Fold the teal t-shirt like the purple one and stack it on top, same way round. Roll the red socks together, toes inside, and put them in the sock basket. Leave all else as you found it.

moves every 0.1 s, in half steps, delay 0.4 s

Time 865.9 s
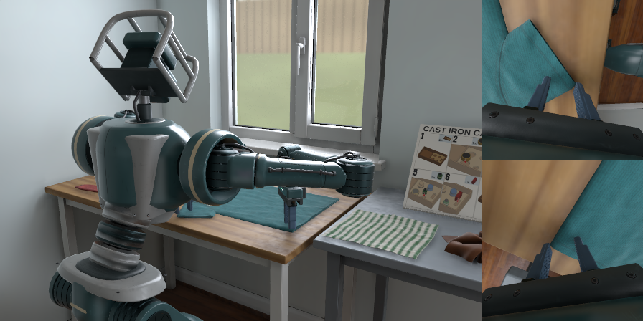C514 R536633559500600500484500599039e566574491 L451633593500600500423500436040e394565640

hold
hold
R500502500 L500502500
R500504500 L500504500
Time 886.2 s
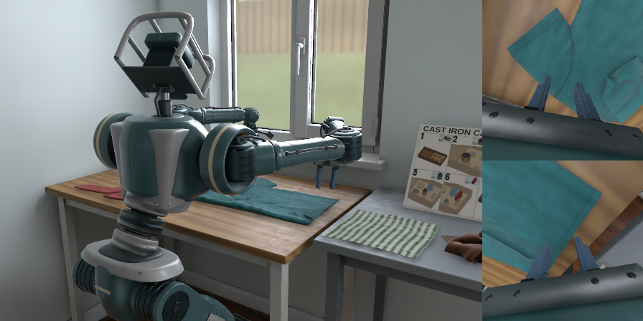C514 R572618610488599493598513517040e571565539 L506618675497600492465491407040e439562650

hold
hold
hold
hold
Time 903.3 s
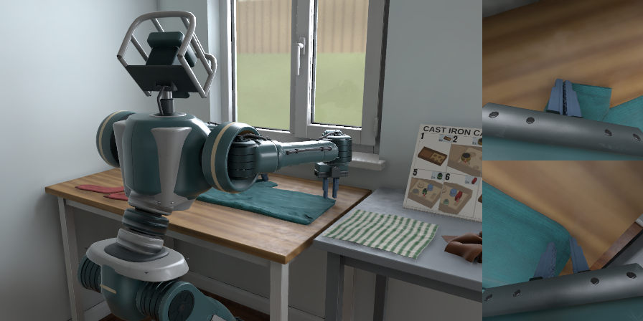C514 R580632625499600500599501517028e568571552 L524635692530594514542500409003e440573653

hold
hold
R496506500
R493508499
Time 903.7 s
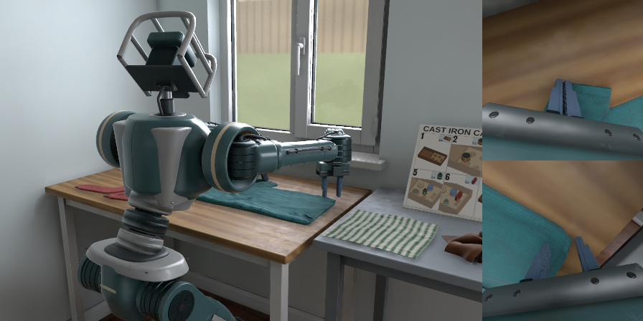C514 R581631625499600500599501517042e568570552 L524635692530594514542500409003e440573653

R493510499499500498500
R493512499
R493512499
R495510498
hold
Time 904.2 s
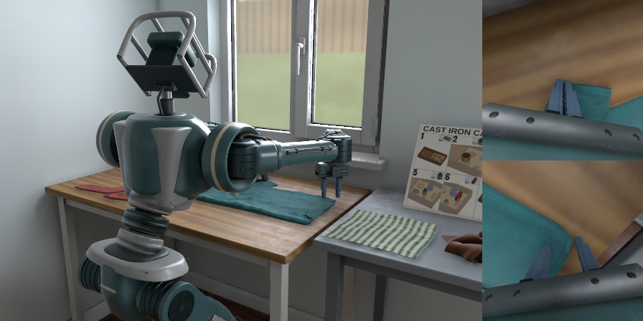C514 R580632625499600500599501517042e568571552 L524635692530594514542500409003e440573653

hold
hold
R501502502
R501506502
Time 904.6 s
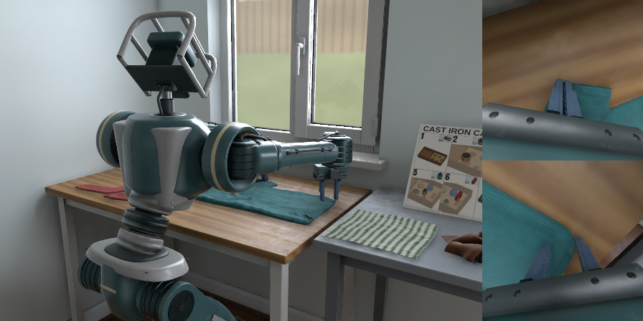C514 R579634625500600499599500517042e568572551 L524635692530594514542500409003e440573653

R498508501
R500508500
R500508500
R500508500
R500510500500500500494
hold
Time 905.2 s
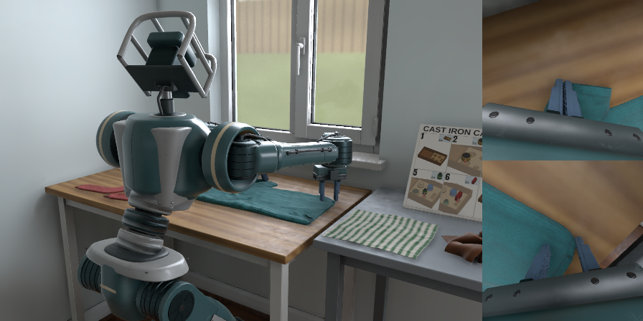C514 R579635625500600499599500517042e568572551 L524635692530594514542500409003e440573653

hold
hold
R502508499499500498495
hold
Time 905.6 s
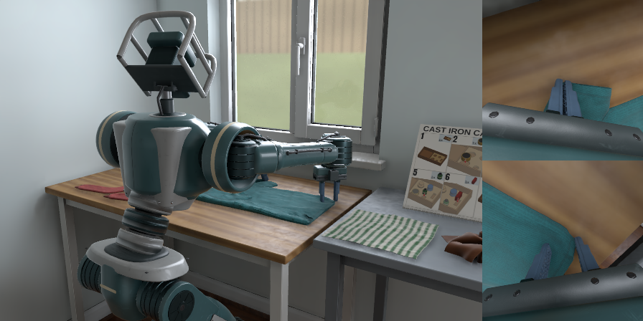C514 R579635625500600500599500517036e568572551 L524635692530594514542500409003e440573652

hold
R502510499500500500500
R502510499500500500495
hold
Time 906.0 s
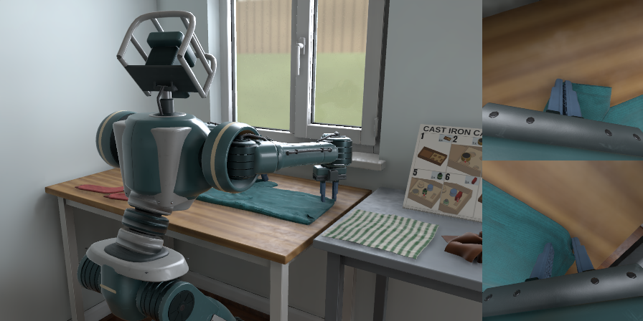C514 R578635625500600500599500517032e568572551 L524635692530594514542500409003e440573652

hold
R502508499
R502508499500500500494
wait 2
R504510498
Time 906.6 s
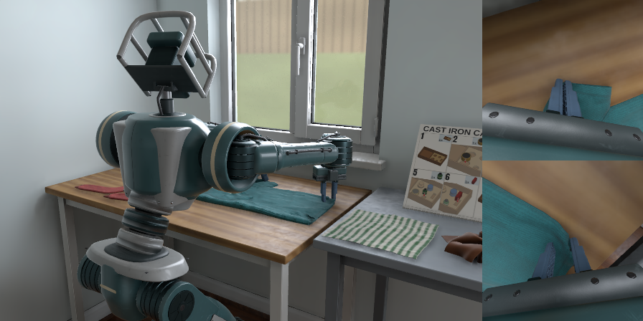C514 R578635625500600500599500517027e568572551 L524635692530594514542500409003e440573652

R504510498499500498495
hold
hold
R502508499
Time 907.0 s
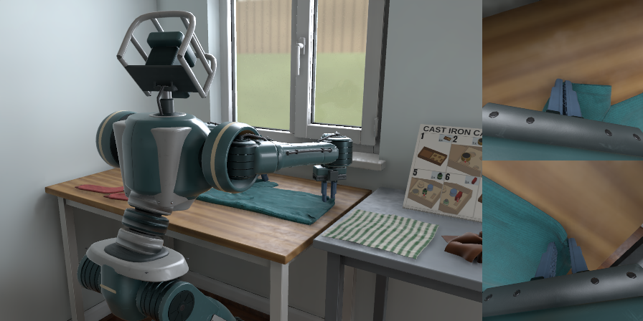C514 R578635625500600500599500517021e568572551 L524635692530594514542500409003e440573652

R502508499498502501495
hold
R502510499
hold
R502510499500500500496
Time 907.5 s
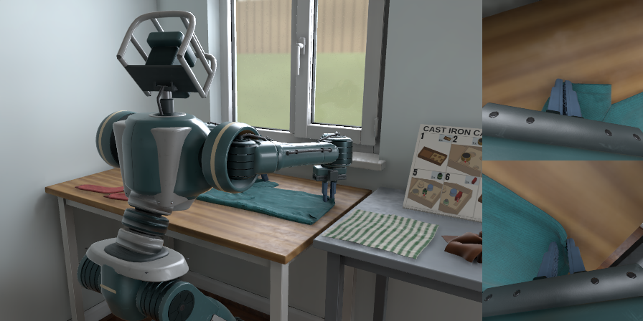C514 R578635625500600500599500517016e568572551 L524635692530594514542500409003e440573652

hold
R502508499
hold
R502510499499500498495
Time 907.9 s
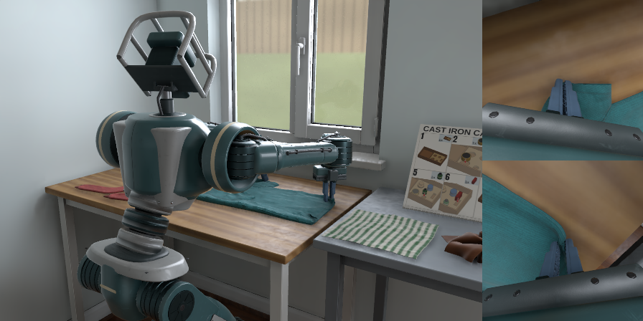C514 R578635625500600500599500517006e568572551 L524635692530594514542500409003e440573652

hold
hold
hold
R502508499
hold
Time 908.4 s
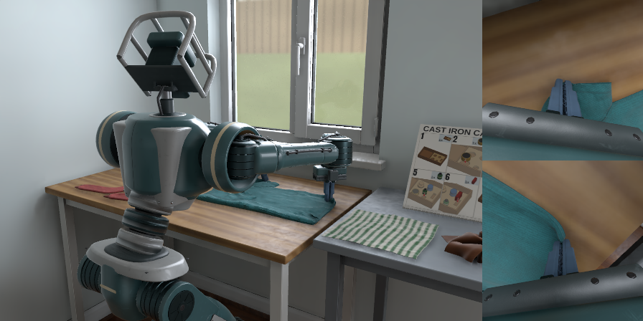C514 R578635625501600500599499517003e568572551 L524635692530594514542500409003e440573652

hold
R502510499
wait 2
R502506499500496500500 L498500494503506501500
R501502497501490497500 L497488493505512502500
R500498496502488495500 L495476493506514500500
R500496496504488494500 L495470493506516500500
R500492496505488496500 L493468492506518500500
R500490496505488496500 L491468489507518501500
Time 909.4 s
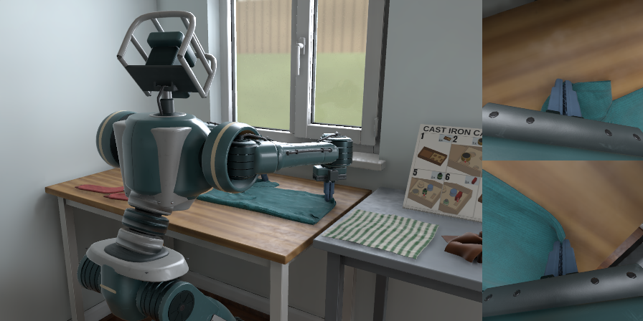C514 R579635625501600500598499519003e568572551 L523635691530594514539502408003e439573653

R498488496505486496500 L489466485509518501500
R498488494504484494500 L491464482508520499500
R497488493506484493500 L488466481508522499500
R497488493506484493500 L485466478509522501500
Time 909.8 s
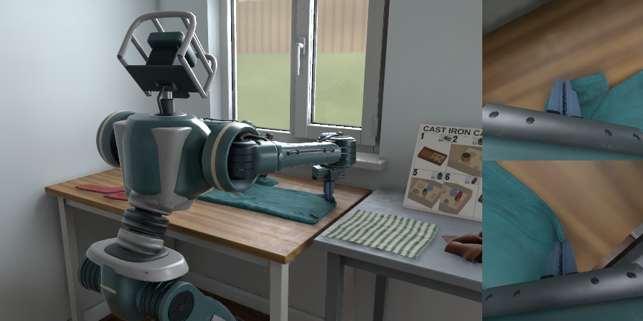C514 R578634624504600504596495528003e570571548 L522628689532593515527506404003e435569655

R497488493506484493500 L483466475511522500500
R496490491504484494500 L482466473511522500500
R497490488504482494500 L481468469509522501500e469474504
R497488488506482493500 L479468465509524501500
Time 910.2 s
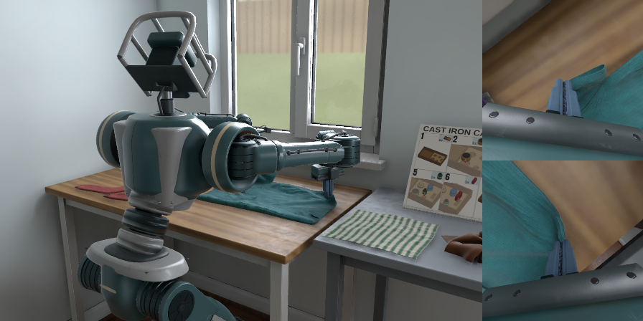C514 R578631622508599508592489538003e572570544 L520620685535592516512513402003e429565657

R495488487506482493500 L476470462511526500500
R493490488506480493500 L475474460511526500500
R495492487506480493500 L475478460511526500500
R494494485506482493500 L474480457511526500500
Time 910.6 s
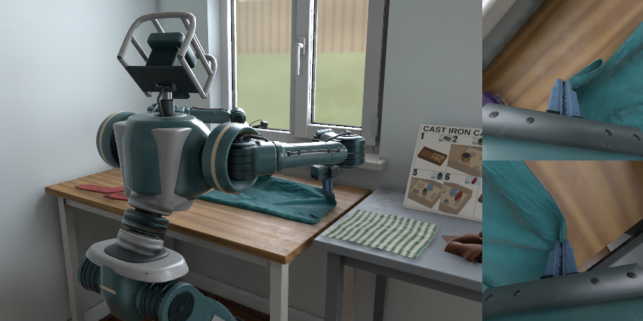C514 R577629620512598514585483550003e573569539 L516613679538591517495520402003e422561658

R492494486506482493500 L471482456511526500500
R492494486506480493500 L471486456511526500500
R494496485508480493500 L472492453512526502500
R494498485508480493500 L471496451512526502500e467490498
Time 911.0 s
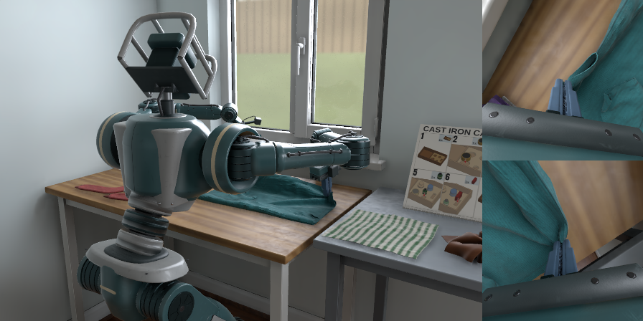C514 R576627617514597520576476560002e575568532 L510607670542589517476529407003e414557659

R493500483506480493500 L472500453511526500500e469492498
R491500484506480493500 L470504454511526500500e469498498
R492502486506480493500 L471510456511526500500e475502497
R492502486506482493500 L473512455511526500500
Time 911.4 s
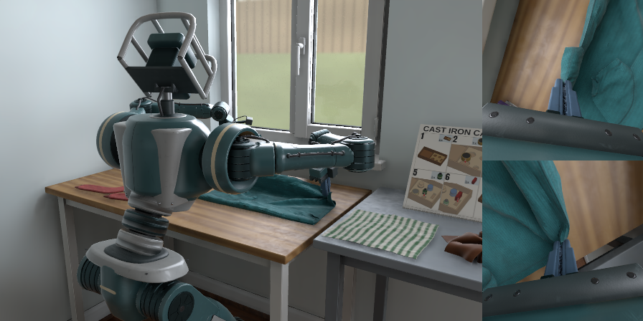C514 R574626614516595528565469569002e576568526 L504604659545588516459536417003e406556659

R492504486506482493500 L476516458511526500500
R495506487505480491500 L475520460511526500500
R495506489506482493500 L476524462511524500500
R494506490506482493500 L479526463511524500500
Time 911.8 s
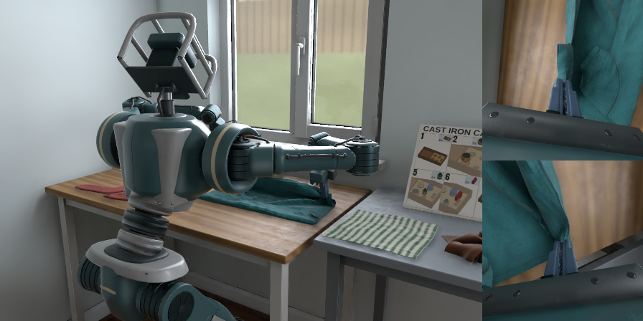C514 R572625611516592535552462577002e577569519 L498605649548586514443543430002e399555659

R494508490506482493500 L482526466511524500500
R494508492506484493500 L483528470509524501500
R494510492506484493500 L483532475509522501500
R494510492504484494500 L485532478509520501500
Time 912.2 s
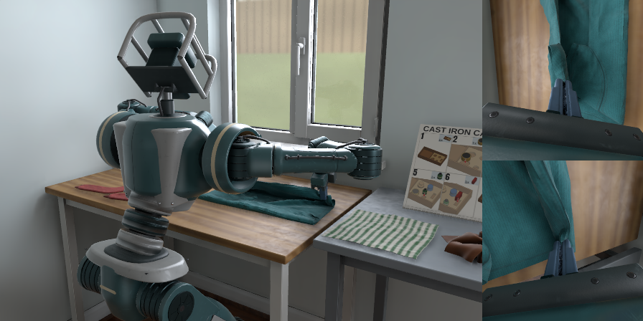C514 R571627608516589542537455582002e577570511 L492611639551585512430549448002e393558659

R497508493504484494500 L487530479509520501500
R498508494504484494500 L490530480508520499500
R497510497505486496500 L491530484508520499500
R498510496505486496500 L492530486509518501500e496510502
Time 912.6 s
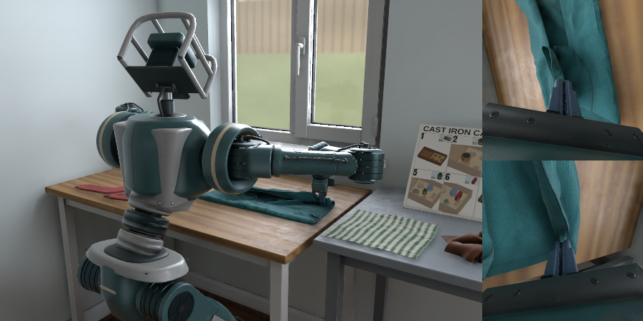C514 R569629606515587547525451583002e577571508 L488617634553584509423552463002e392561658

R498508496504488494500 L493530488509516501500e503506501
R498508496504488494500 L494528492506516500500
R497508499505488496500 L495526493506516500500
R499510498503490497500 L498524494506514500500
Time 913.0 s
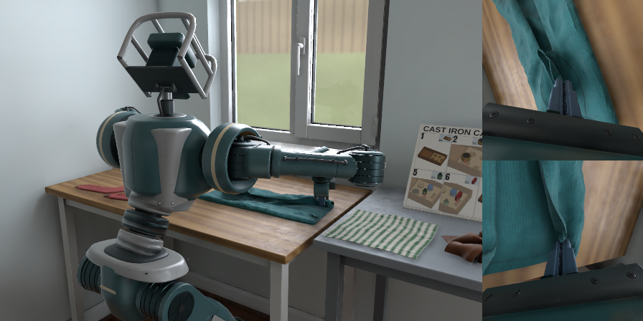C514 R569631605512585552514447584002e576572504 L486623630554584507419554478002e390564658

L498514496
R500500500502498499500
hold
hold
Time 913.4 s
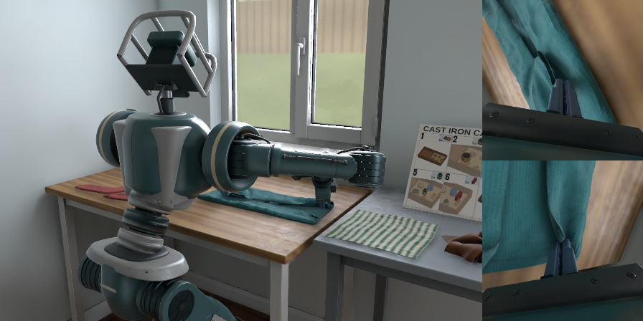C514 R568633604510582556504444583002e576572501 L485630628555583504417555492002e390567659

hold
R500500500500500500510 L500500500500500500510
R500500500500500500506 L500500500500500500506
R500500500500500500506 L500498500500500500507
R500498500
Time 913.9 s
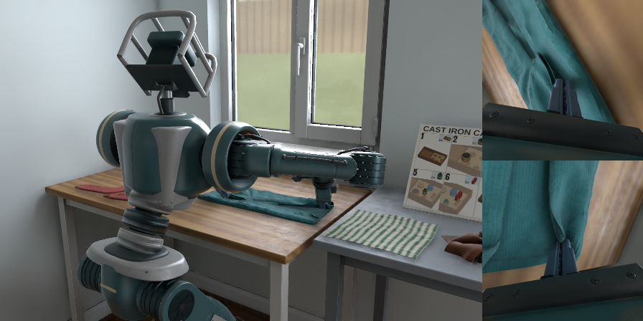C514 R568633604510582556503443582002e575572501 L485631628555583504417555493002e390567658

R500496500498500501505 L500496500501500502505
R499496498487500501500 L498496501500500511500
R501498497476500504504 L498498501498500522504
R501498497472500505500 L497498499498502527500
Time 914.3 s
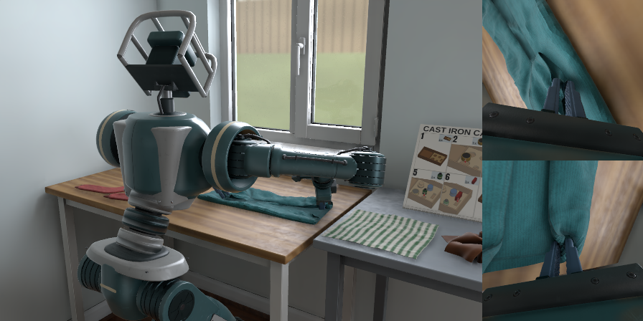C514 R568632604510582556503443582012e575572501 L485631628555583504417555493011e390567658

R498500494472500505500 L496498500498500527500
R497500493472500505500 L491500499498500527500
R499502492472500505500 L491502499498500527500
R500502489472500505500 L489504500498500527500
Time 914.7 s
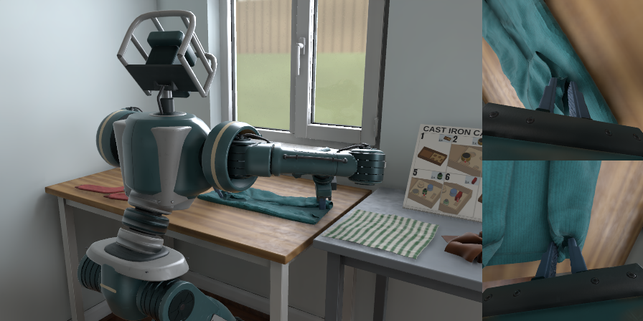C514 R568632604508590543504456590020e576570507 L485630628543590503410543493020e396563659

R498504486474500504500 L487504499498500527500
R498504484474502504500 L485504500498500527500
R498502484474500504500 L485502500498500527500
R499502481482500503500 L480500499499500518500
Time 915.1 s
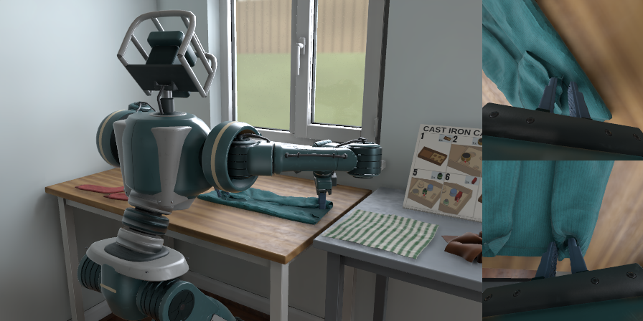C514 R568632602505597526505474596020e577569513 L483630628527596502404527492020e403560660

R499502477490500502500 L478500498499500509500
R498500473494500500500 L473500498500500506500
R497500471496500502500 L471502499500500506500
R498502473494500502500 L474502500500500506500
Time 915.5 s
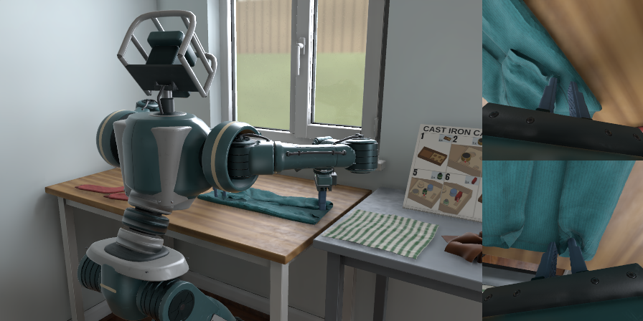C514 R568632599501600507506493600020e577568521 L479630628507600500401507492020e410557660

R498500479494498500504 L478500498499500507503
R499496487496492500500 L485496500500494504500e491490499
R500492494498484501503 L489492500500486500503e490488497
R500484496500480500500 L491484499500482500500
